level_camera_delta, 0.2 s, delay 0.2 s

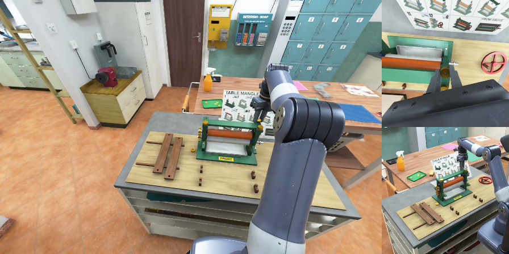R 325 436 551, 0 100 0, 97 0 25, 22. Base. Camera 662, 0 66 75, 100 0 0

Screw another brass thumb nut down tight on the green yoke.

R500500500500540500494 B500500500
